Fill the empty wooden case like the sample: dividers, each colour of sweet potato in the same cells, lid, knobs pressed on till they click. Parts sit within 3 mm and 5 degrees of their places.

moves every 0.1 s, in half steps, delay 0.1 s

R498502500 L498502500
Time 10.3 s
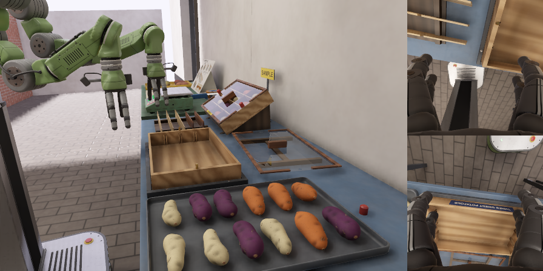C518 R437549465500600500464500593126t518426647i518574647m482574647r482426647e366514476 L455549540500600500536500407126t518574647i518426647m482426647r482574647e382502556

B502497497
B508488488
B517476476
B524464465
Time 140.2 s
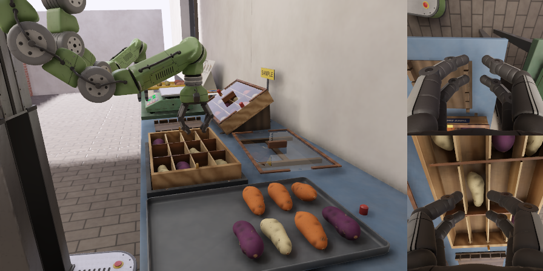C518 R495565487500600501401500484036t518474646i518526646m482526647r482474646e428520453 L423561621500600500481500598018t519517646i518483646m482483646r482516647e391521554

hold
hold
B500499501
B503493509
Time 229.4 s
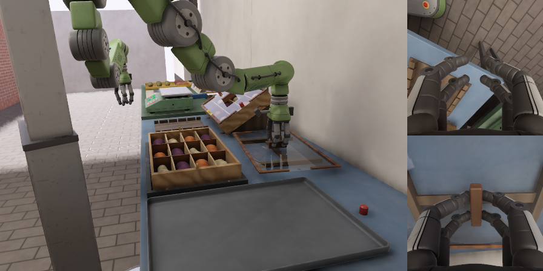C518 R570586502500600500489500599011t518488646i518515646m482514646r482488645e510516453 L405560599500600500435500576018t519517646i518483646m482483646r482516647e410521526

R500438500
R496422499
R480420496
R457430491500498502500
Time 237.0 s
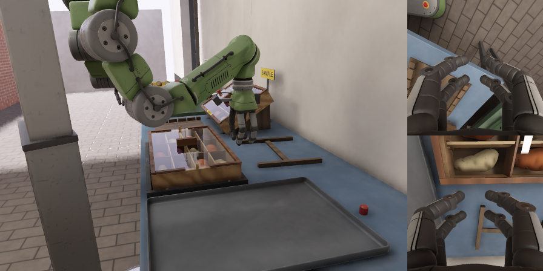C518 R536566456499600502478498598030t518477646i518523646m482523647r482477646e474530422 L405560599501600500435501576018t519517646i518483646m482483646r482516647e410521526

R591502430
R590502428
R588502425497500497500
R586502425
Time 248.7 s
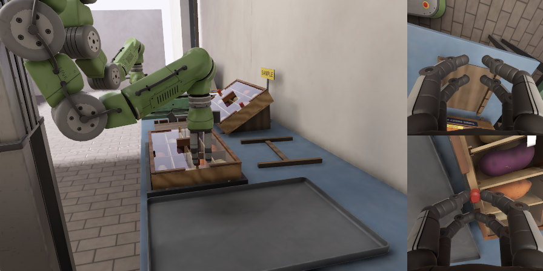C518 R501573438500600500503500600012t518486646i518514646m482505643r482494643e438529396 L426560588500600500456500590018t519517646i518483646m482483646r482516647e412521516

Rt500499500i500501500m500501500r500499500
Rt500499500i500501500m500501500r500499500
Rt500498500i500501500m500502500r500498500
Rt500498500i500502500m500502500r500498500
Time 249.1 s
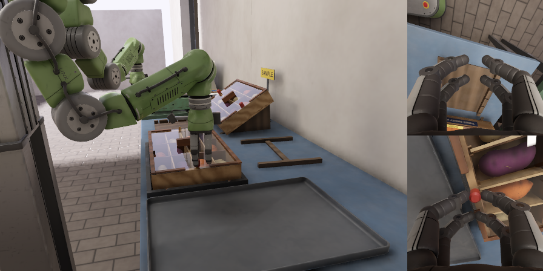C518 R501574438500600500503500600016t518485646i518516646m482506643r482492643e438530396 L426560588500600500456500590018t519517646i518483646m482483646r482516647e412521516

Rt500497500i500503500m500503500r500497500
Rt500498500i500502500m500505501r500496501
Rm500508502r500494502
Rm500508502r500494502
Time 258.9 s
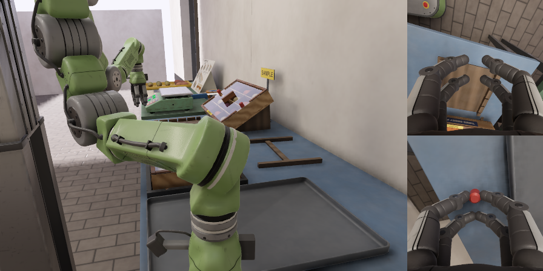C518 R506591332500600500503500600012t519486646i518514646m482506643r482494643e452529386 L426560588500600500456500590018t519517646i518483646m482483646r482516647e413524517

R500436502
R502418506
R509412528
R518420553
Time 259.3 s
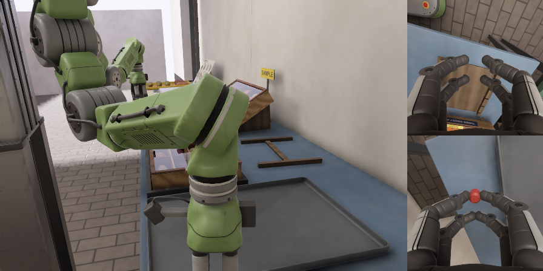C518 R506576333500600500503500600012t519486646i518514646m482506643r482494643e452527386 L426560588500600500456500590018t519517646i518483646m482483646r482516647e413524517

R527442581
R534464599
R536484609
R536494609
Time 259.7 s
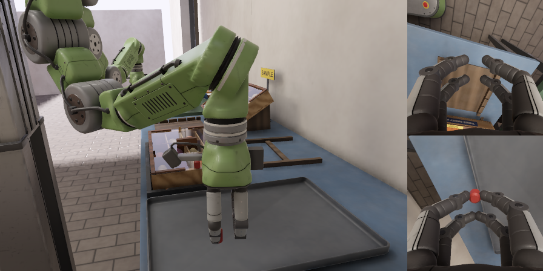C518 R513565353500600499503501600012t519486646i518514646m482506643r482494643e450524392 L426560588500600500456500590018t519517646i518483646m482483646r482516647e413524517

R536502611
R536502611
R534502611
R530500611
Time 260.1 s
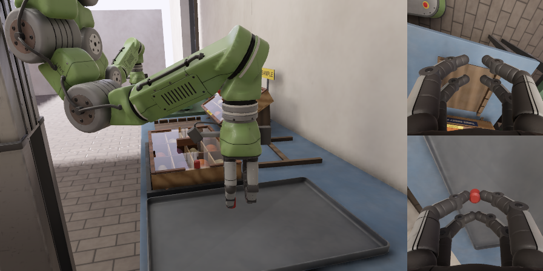C518 R520564372500600499503501600012t519486646i518514646m482506643r482494643e449524395 L426560588500600500456500590018t519517646i518483646m482483646r482516647e413524517

R524502613
R518500615
R510502616
R504502616e505498514
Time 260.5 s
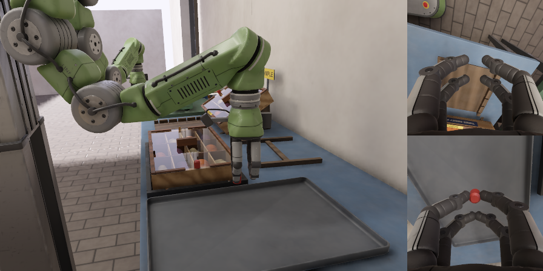C518 R524564396500600499503501600012t519486646i518514646m482506643r482494643e451525397 L426560588500600500456500590018t519517646i518483646m482483646r482516647e413524517

R496500616e505496516
R488500615e505498516
R480502615e503502518
R474502613e503498518
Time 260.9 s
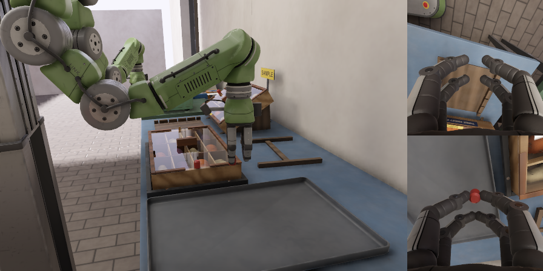C518 R523564419500600499503501600012t519486646i518514646m482506643r482494643e452525401 L426560588500600500456500590018t519517646i518483646m482483646r482516647e413524517

R466502611e501496518
R462500612e503500522
R458502610e507502524
R456502608e509502530
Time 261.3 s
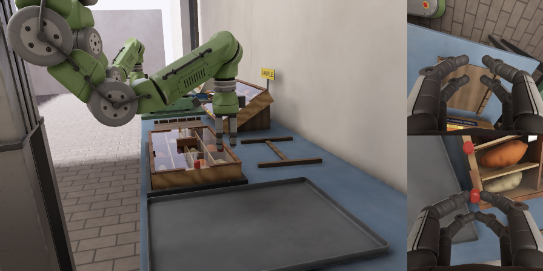C518 R517563442500600499503501600012t519486646i518514646m482506643r482494643e453525405 L426560588500600500456500590018t519517646i518483646m482483646r482516647e413524517

R456502608e511500534
R458500608
R458500608
R456500610
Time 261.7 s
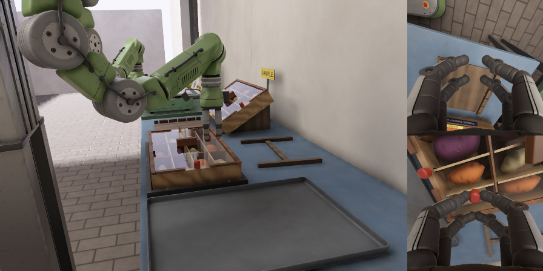C518 R508563464500600499503501600012t519486646i518514646m482506643r482494643e455525412 L426560588500600500456500590018t519517646i518483646m482483646r482516647e413524517

R456502610
R458502608
R458500608
R456500608
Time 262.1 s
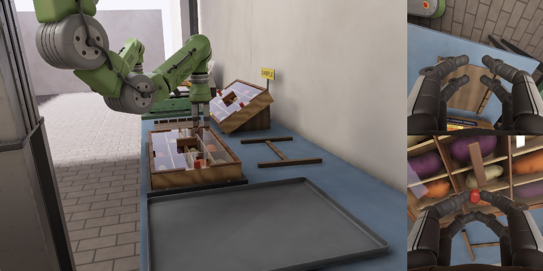C518 R499563487500600499503501600012t519486646i518514646m482506643r482494643e459524424 L426560588500600500456500590018t519517646i518483646m482483646r482516647e413524517

R456500608
R456500608
R456500608
R458500606
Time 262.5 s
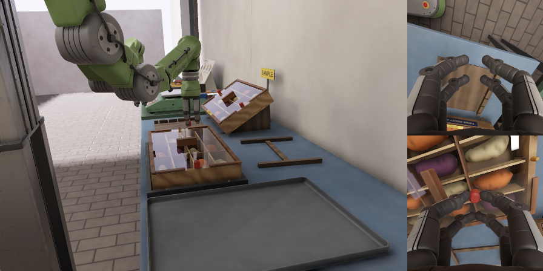C518 R491563509500600499503501600012t519486646i518514646m482506643r482494643e460519439 L426560588500600500456500590018t519517646i518483646m482483646r482516647e413524517

R460498602i499481492
R462498594i499481492
R469500573i499481492
R480500549i499481492
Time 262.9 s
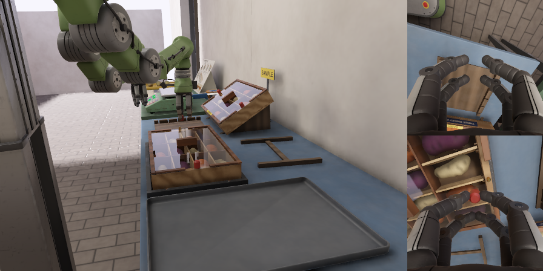C518 R482563531500600499503501600012t519486646i518514646m482506643r482494643e459507458 L426561588500600500456500590018t519517646i518483646m482483646r482516647e413524517

R491500522i499481492
R496500506i499481492
Ri499481492
Ri498481492
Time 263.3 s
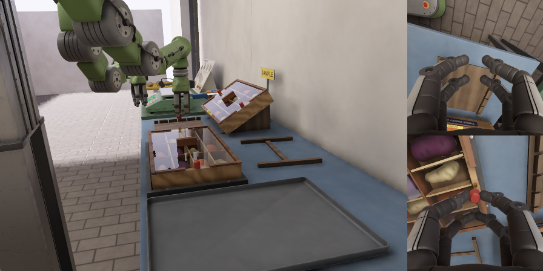C518 R481563534500600500503500600012t519486646i518514646m482506643r482494643e459505460 L426561588500600500456500590018t519517646i518483646m482483646r482516647e413524517

Ri498481492
Ri498481492
Ri498481492
R500500498i498481492
Ri498481492
Ri498481492
Ri498481492
Ri498481492
R498502498t500513494i498481492
R498508498i498481492
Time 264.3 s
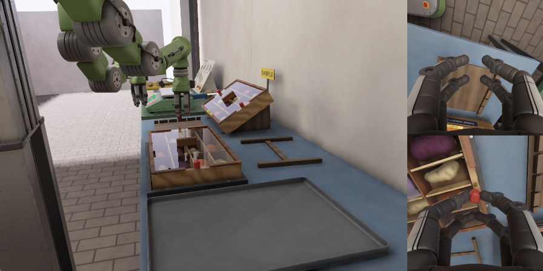C518 R481563534500600500503500600012t519486646i518514646m482506643r482494643e459505460 L426561588500600500456501590018t519517646i518483646m482483646r482516647e413524517

R496512498i498481492
R496512498i498481492
R496512500i498481492
R498512500i498481492
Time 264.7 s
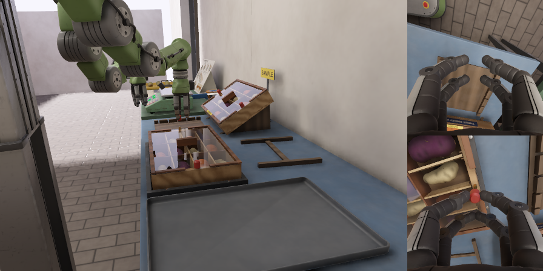C518 R481565534500600500503500600012t519486646i518514646m482506643r482494643e459505460 L426561588500600500456501590018t519517646i518483646m482483646r482516647e413524517

R498512498i498481492
R498512498i498481492
R498514498i498481492
R500512498i498481492
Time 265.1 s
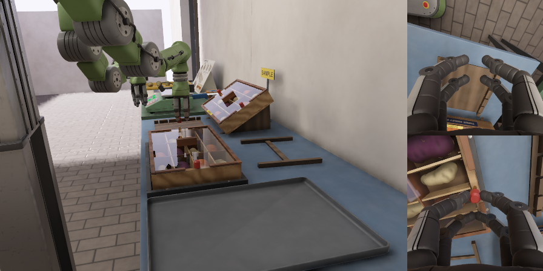C518 R480567534500600500503500600012t519486646i518514646m482506643r482494643e459506460 L426561588500600500456501590018t519517646i518483646m482483646r482516647e413524517

R500512498502500498500i498481492
R500512498i498481492
R498514496i498481492
R498512498i498481492
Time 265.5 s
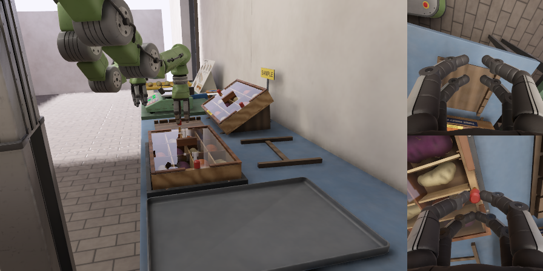C518 R480570534501600500503500600012t519486646i518514646m482506643r482494643e459506460 L426561588500600500456501590018t519517646i518483646m482483646r482516647e413524517

R500514498i498481492
R500512498i498481492
R500512498i498481492
R498512498t500513495i498482492r500510495
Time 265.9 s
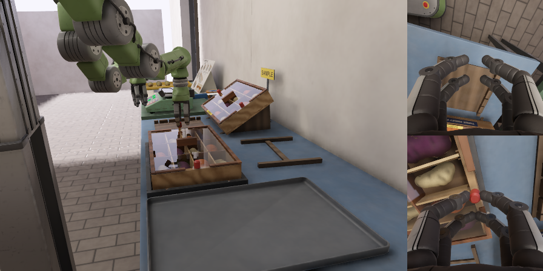C518 R480572534501600500503500600012t519486646i518514646m482506643r482494643e459506460 L426561588500600500456501590018t519517646i518483646m482483646r482516647e413524517

R498512498t500506498i499491497m500495498r500505498
R500506498500500500500t500499500i500500501m500500501r500500501
Ri500501500m500501500r500499500
Rt500499500i500502500m500502500r500499500
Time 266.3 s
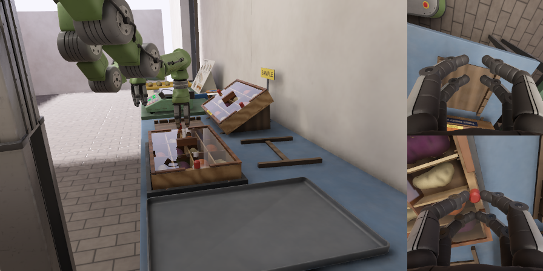C518 R480574534500600500503500600015t519485646i518515647m482507644r482493644e459506460 L426561588500600500456501590018t519517646i518483646m482483646r482516647e413524517

Rt500498499i500502499m500502499r500498499
Rt500497500i500503500m500503500r500497500
Ri500502500r500497500
Ri500502500m500507501r500493501
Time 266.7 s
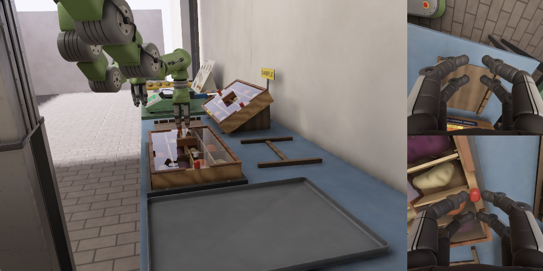C518 R481574534500600500503500600020t519482646i518518646m482509644r482491644e459506460 L426561588500600500456501590018t519517646i518483646m482483646r482516647e413524517

Rm500508502r500492502
Rm500507502r500493502
Rm500505502r500495502
Rt500499500
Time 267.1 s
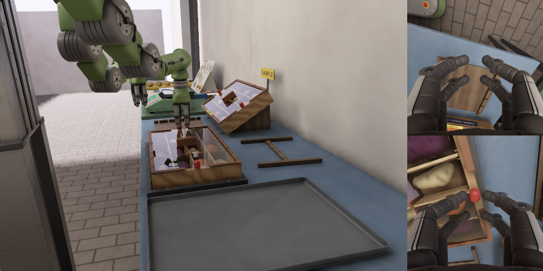C518 R481574534500600500503500600022t519481646i518519646m482517646r482483645e459506460 L426561588500600500456501590018t519517646i518483646m482483646r482516647e413524517

Rr500498501
R500498498m500501500
R500494496
R502490496
R502490496
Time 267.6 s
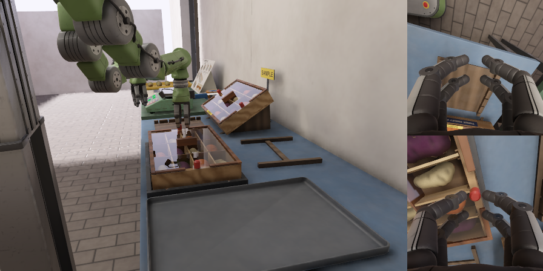C518 R481573534500600500503500600023t519480646i518519646m482519646r482481647e459506460 L426561588500600500456501590018t519517646i518483646m482483646r482516647e413524517

R500488498t500504500i500496500m500496500r500505500
R498488498i500495500
R498490498t500504500m500495500r500505500
Rt500504500i500495500m500495500r500505500
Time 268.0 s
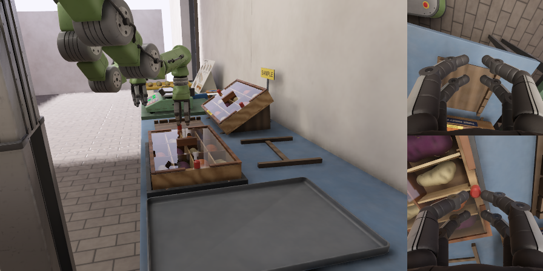C518 R481570534500600500503500600016t519484646i518516647m482516646r482485647e459506460 L426561588500600500456501590018t519517646i518483646m482483646r482516647e413524517

R500500498t500504500i500495500m500495500r500505500
Rt500504500i500495500m500495500r500505500
Rt500504500i500495500m500495500r500505500
Rt500504500i500495500m500495500r500505500
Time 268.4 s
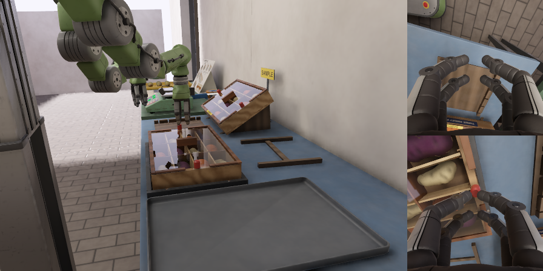C518 R481570534500600500503500600006t519489646i518510647m482510647r482490647e459506460 L426561588500600500456501590018t519517646i518483646m482483646r482516647e413524517

Rt500504500i500495500m500495500r500505500
R498506498t500504500i500496500m500496500
R498512498t500504501
R498514498t500506497i500489495m500489495r500512495
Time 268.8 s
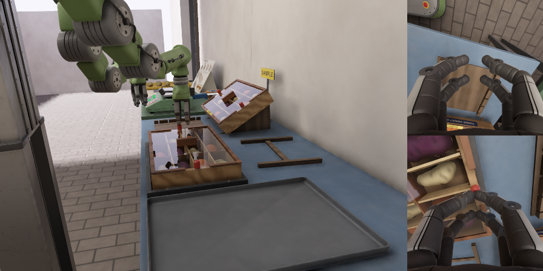C518 R481570534501600500503500600000t519492647i518506647m482507647r482493648e459506460 L426561588500600500456501590018t519517646i518483646m482483646r482516647e413524517

R498518496t500505497i500492497m500491496r500509496
R500522494t500513493i500481491m500480490r500520490
R500526492t500516492i500479489m500477488r500523487
R498528492t500511495i500486494m500484492r500517492
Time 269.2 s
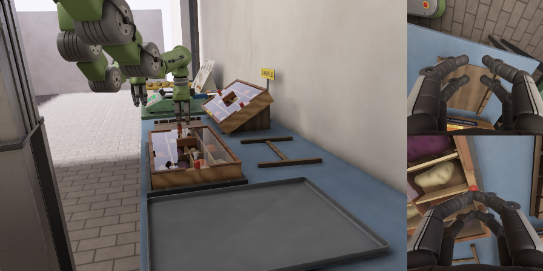C518 R481571535500600501503499600000t519492647i518503645m482505647r482495647e459506460 L426560588501600500456500590018t519517646i518483646m482483646r482516647e413524517

R498532492t500507497i500492497m500490496r500511495
R498538494
R498542492
R498546492t500508498i500493498
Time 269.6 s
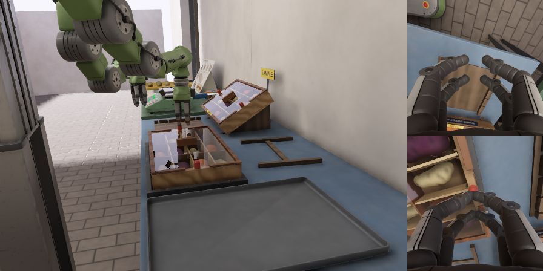C518 R481571535500600501503499600000t519491646i518502645m482506647r482495647e459505461 L426560587501600500456500590018t519517646i518483646m482483646r482516647e413524517

R498550490
R502504502500500500500
hold
Ri500492497r500511495
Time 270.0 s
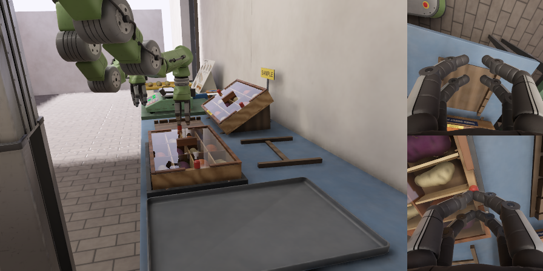C518 R481571535498600501503499600000t519492647i518504646m482506647r482495647e460505461 L426560588501600500456500590018t519517646i518483646m482483646r482516647e413524517

hold
hold
hold
R500498500
